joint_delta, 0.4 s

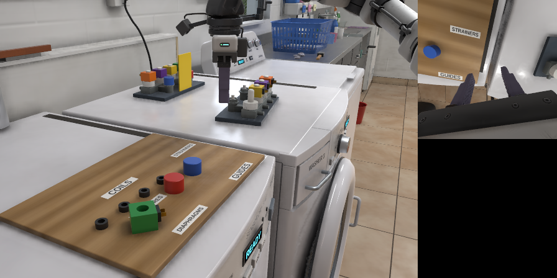R joints 58 110 -78 113 -67 92 32, 666 21 124, 0 0 -100, 43 -90 0, 52. Torso joints 690. Base. Camera 342 712 317, 43 -83 -36, -89 -46 0

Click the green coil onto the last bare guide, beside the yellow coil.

R343487502482491514586500 B500500500
